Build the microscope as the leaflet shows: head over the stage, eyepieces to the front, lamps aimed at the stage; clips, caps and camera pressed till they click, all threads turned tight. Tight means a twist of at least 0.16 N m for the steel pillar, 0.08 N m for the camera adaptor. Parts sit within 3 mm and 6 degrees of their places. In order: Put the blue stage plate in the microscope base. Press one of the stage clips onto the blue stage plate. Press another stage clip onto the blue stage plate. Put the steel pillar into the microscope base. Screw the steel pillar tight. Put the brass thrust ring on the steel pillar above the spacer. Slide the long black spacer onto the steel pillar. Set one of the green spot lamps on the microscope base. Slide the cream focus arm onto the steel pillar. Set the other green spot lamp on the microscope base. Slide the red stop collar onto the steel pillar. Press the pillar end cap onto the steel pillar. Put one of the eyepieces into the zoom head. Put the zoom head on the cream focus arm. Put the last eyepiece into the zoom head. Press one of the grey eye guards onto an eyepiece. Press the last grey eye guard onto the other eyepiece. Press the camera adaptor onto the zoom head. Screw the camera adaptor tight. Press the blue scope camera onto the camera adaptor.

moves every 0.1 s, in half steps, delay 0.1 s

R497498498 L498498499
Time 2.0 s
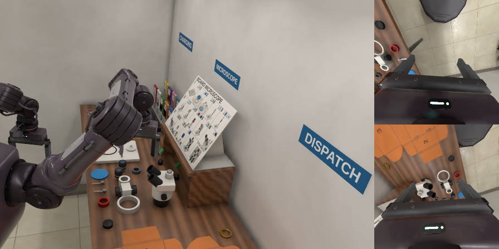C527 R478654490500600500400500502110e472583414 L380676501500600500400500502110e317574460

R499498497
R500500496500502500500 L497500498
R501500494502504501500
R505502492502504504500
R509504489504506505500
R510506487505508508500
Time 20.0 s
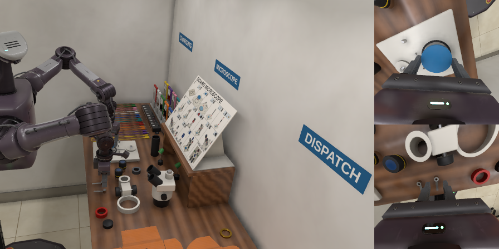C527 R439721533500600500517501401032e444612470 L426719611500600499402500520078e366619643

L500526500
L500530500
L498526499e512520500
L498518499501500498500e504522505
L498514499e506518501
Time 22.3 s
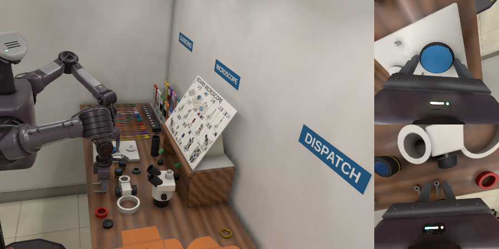C527 R439730533501600500517500401032e445617473 L427728611500600500402500520091e369625643

R498512499
hold
hold
R499498497500500500468
hold
hold
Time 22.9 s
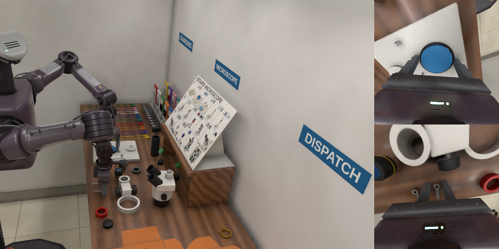C527 R439733533501600500517500401032e446619474 L426728611500600500402500520091e369625643

hold
hold
hold
hold
hold
R498474499 L498476496500498500500
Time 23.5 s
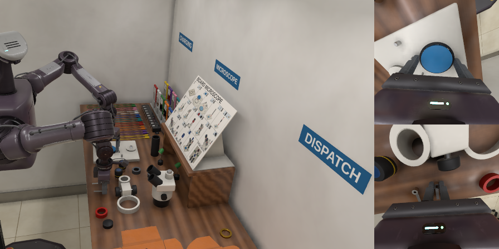C527 R439733533501600500517500401014e446619474 L426728611500600500402500520091e369625643

R498446499 L498454487500492500460
R498422496e484452476 L503452457501470498460
R499406490e480446468 L508466427501448498460
R502402478500498500500e475448456 L511484410500430500500
R505408465499496502500e473452445 L513498404500416500500
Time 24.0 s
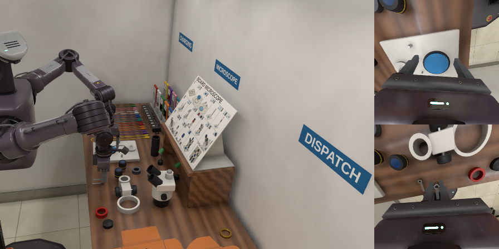C527 R439711531501600500517500401014e441607465 L428719598500600501402500483084e375622640

R506410457499494502500e470458439 L510504408500410500460
R506412449500494500500e466462434 L509504414499410497462
R504416444500494500500e462468432 L507502417499410497500e555498457
R504418444499494502500e460474435 L507502417498410499500e555494449
R506422445499496502500e460480442 L510504416498410499500e555506449
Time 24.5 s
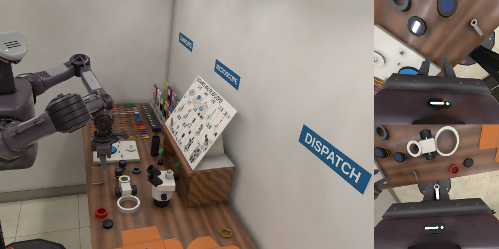C527 R441690519501600501522501402014e433598449 L430720576500600501442501419032e388623631

R507428448500496500500e455476451 L510506412498412499500e556502441
R507444459e456472468 L509504409500418500500e556502433
R504460472e468480483 L508502411500426500500e550502432
R500478486 L506504430498446499500e535496440
L505502451499468497500e523496455
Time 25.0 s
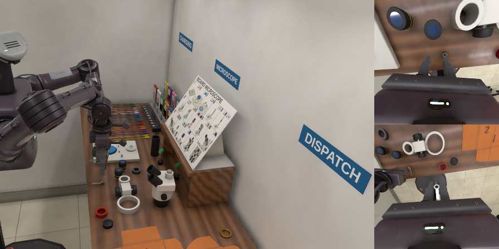C527 R443674508500600501524501403014e421592436 L433721551500600500514500401032e403623614

R498500503 L500500477500484500500
hold
hold
hold
hold
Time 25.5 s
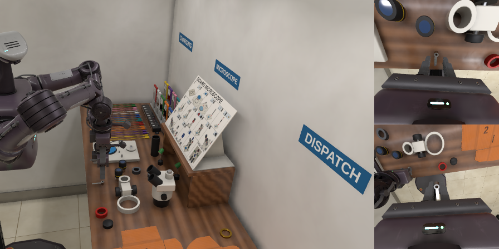C527 R443674508500600501524501403014e421591436 L434722547500600500524500403032e406623608

hold
hold
R498498503 L497500505
hold
R496498502
hold
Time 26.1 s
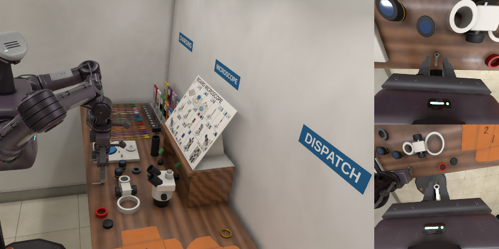C527 R443674508500600501524501403014e421591436 L434722547500600500524500403032e405623609

hold
L500516500
L500534500
L497538501
L499536502499500497500
L497530501
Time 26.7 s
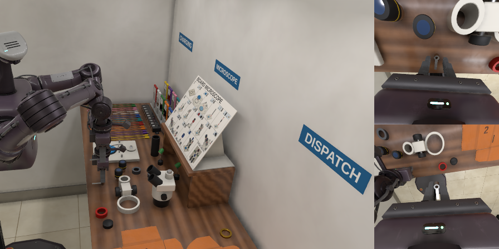C527 R443674508500600501524501403014e421591436 L434728547500600500524500403032e407627608

L497522501
L497512501
hold
hold
L499498502500500500468
hold
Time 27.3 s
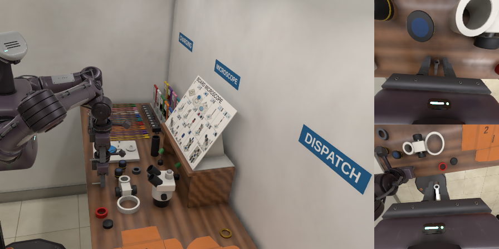C527 R443674508500600501524501403014e421591436 L434733547501600500524500403032e407630607

hold
L497500501
hold
hold
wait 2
L497472501
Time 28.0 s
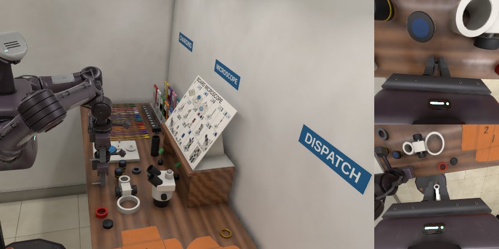C527 R443674508500600501524501403014e421591436 L434733547500600500524500403014e407630607

L497442501
L499420506
R495500504 L498412518e477450518
R487512520 L501430548e467456534
R478526538 L502460579
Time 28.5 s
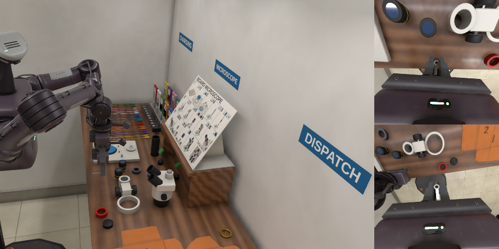C527 R443674508500600501524501403014e421591436 L434717549501600500524500403014e404621611

R470540559 L504486599
R464548572500498500500 L503502605
R462550573 L503510605
R462550573e530510585 L504512604
R462552573e527512590 L504514604e454504540
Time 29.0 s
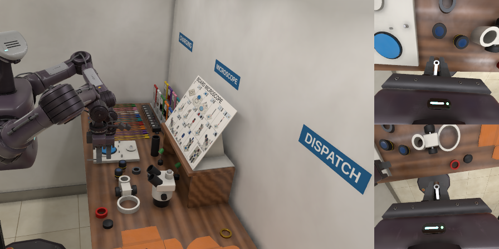C527 R434687526500600500525500403014e431593457 L436714578500600500524500403014e387619630

R460552572e524518590 L504514604
R460552572e518524592 L505512602
R463552571 L505512602503498499500
R463552571500500500500 L504512599
R463550571 L504512592
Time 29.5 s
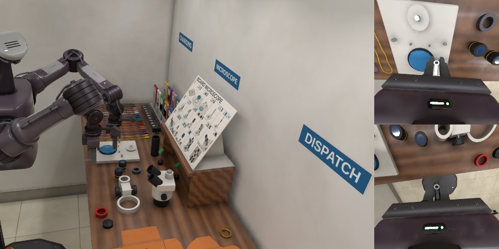C527 R424702547500600500525500403014e435599483 L437718607500600500525500403014e375621639

R463548567 L502508572
R467544560 L500506549
R474536545 L500500523
R481524531 L500498504
R490510515
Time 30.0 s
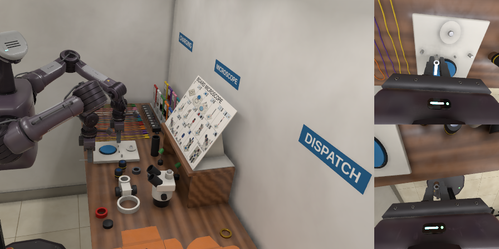C527 R416714563500600499525499403014e434607500 L438720622501600500525500403014e372623641

hold
hold
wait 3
L499498497
R500500496 L500498496
hold
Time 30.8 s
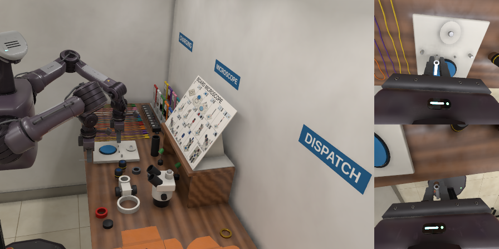C527 R415715565500600500525500403014e433608502 L438720622501600501525501403014e372623641

L499498494
R498498496
hold
L498500499
L498512499
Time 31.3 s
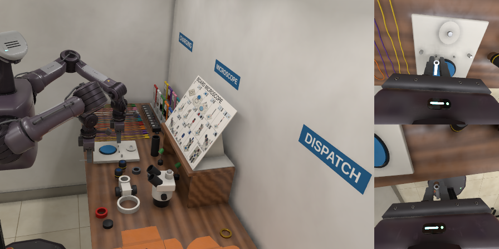C527 R415715565500600500525500403014e433608502 L438720622501600501525501403014e372623641

L498524499
L499526497
L499520497498502499500
L498514499e510502495
Re495496504 L498516496500500500500e512502496
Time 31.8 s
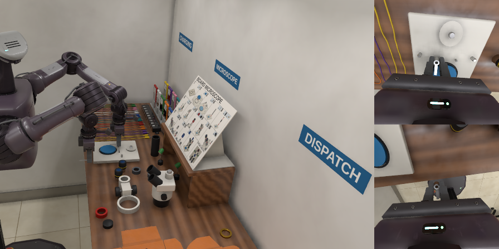C527 R415715565500600500525500403014e433608502 L439725622501600500524500403014e373625641

L499516497e511512497
L498516496e507518500
L498516496e508514498
Le504514500
hold
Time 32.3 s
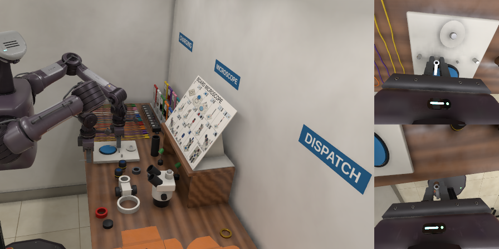C527 R414715565500600500525500403014e433608502 L439728622501600501525500403014e374626641

hold
L497506498
L498500499499500502517
L498498499
hold
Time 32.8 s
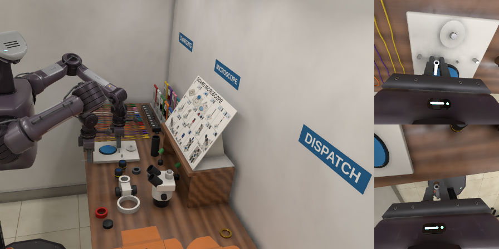C527 R415716565500600500525500403014e433608502 L438728622500600500524500403014e374627641

hold
hold
hold
hold
hold
L499470497500504500500
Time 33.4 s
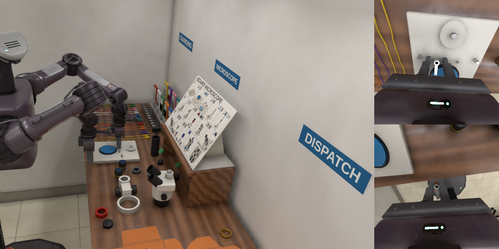C527 R415715565500600500525500403014e433608502 L439728622500600500524500403031e374627641

L506440494500514500512
L521424485500542500500
L536418476500570500500e528452470
L546424472500586500500e536448461
L547434473500590500500
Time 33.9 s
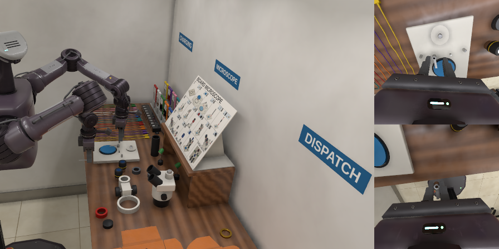C527 R415715565500600500525500403014e433607502 L445710619500600500485500401031e377616636

L547440473502590501500
L549440474500590500500
L550438472500588500500
L549438471500582500500
L542446474501560498500
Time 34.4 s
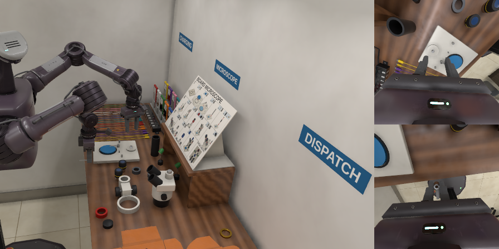C527 R415715565500600500525500403014e433607502 L457695613500600500420500440043e385607625

L529460480501538498500
L514480490500518500500
L502494497
L498500499500500500500
hold
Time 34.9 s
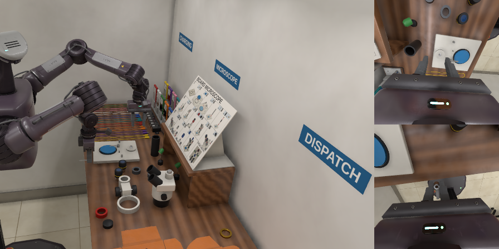C527 R415715565500600500525500403014e433607502 L465686609500600500405500470043e390603617

hold
hold
B502502500
B509508500
B519516500
B528524501
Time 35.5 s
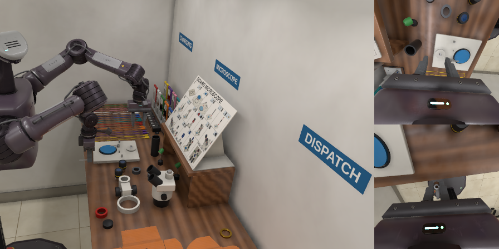C527 R416715567500600500525500403014e436608507 L466686611500600500405501470043e393603621

B535531501
B540535500
B542536500
B541536501
B538533501
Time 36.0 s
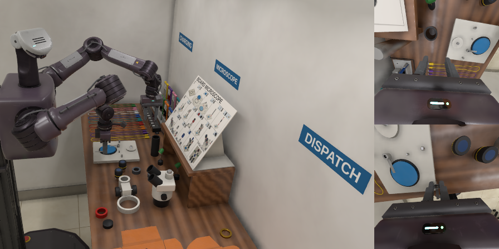C527 R431716592500600500525500403014e450608532 L481687636500600500405500469043e408603646

B533529500
B526522500
B517515500
L495494492 B508507500
hold
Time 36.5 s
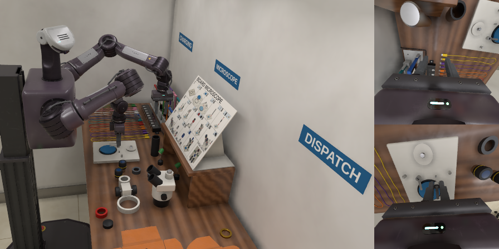C527 R441716608500600500525500403014e459607545 L491687653500600500405500469043e416602660

hold
hold
hold
hold
hold
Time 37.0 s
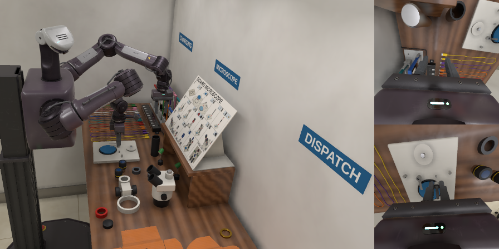C527 R441715608500600500525500403014e459608546 L490686652500600500405500469043e416603660

hold
hold
R499514497
R503530499500498500500
R504536500501498498500
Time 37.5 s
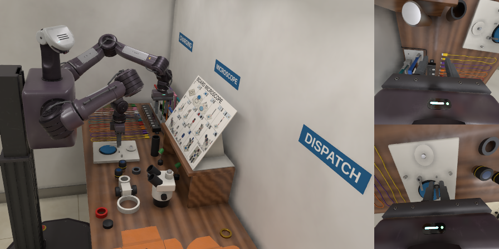C527 R441717608500600500525500403014e459608546 L490686652500600500405500469043e416603661

R503534499
R499528497
R499520497 L498498496
R499514497
R498514499
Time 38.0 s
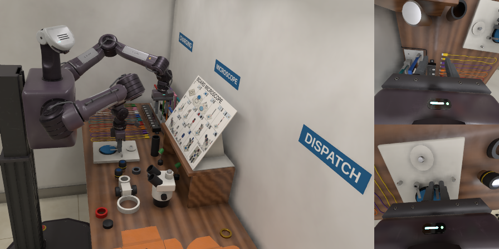C527 R442725608501600500526500404014e460613549 L491686652500600500405500469043e416603661

R500516500
R500516500
R500514500
hold
hold
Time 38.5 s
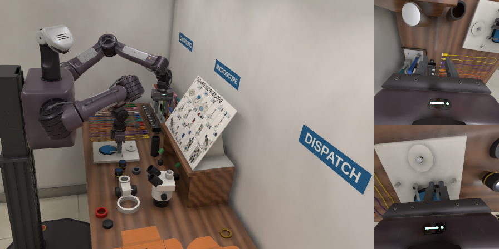C527 R442727608501600500526500403014e460615550 L490686652500600500405500469043e416603660

R499506497
R498500496500498500517
R498498496
hold
hold
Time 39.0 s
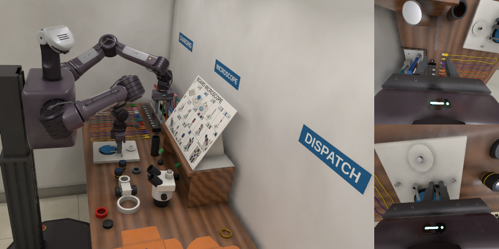C527 R442727608501600500527500404014e460615550 L491687653500600500405500469043e416603660

hold
hold
hold
hold
R502472497501502498500 L512488489490500496500
R508444486500504496500 L526474476476500492500
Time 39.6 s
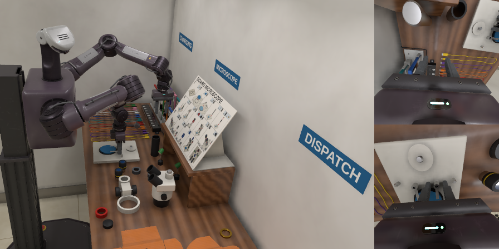C527 R442727608501600500527500404031e460615550 L491686652500600499405500469043e416603661

R528436463499508490500e497448460 L533468469467500489500
R545442439498512485500 L536468468459500486500
R559450424496516481500 L536466468457500485500
R564458420498518477500 L535466470461500487500
R568462417497518475500 L532470475469500490500
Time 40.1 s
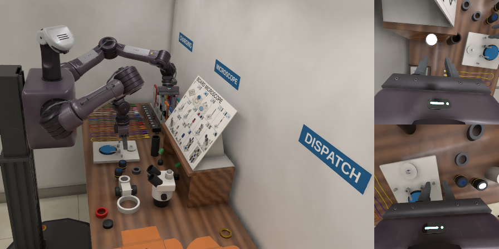C527 R453711594514599498516495401031e460602537 L501678644511593465405500469043e415607665

R569464416498520473500 L524476480479500492500
R566462416499520471500e487466449 L510484487489500495500
R566462416500520469500e483466452
R565460418502520471500 L497498498
R565460415502518471500
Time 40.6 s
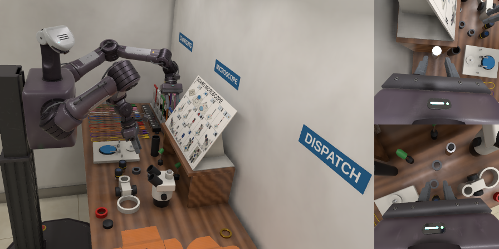C527 R472701572539592493495494400031e458592521 L506673641515586452405500469043e416610667

R565462415503516473500
R563464417503516476500e487486438
R563462417504514479500e484490431
R561462418502510482500e483498418
R559464417e477508405
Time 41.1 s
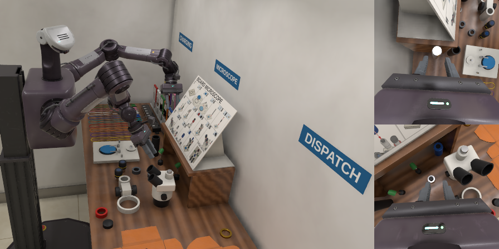C527 R493689546559580488479500402031e452588497 L506674641515586452405500469043e416610667

R559466417500502496532e479526390
R559466417e483550383
R557468416e481562391
R559468417e479568405
R561472418e481572420
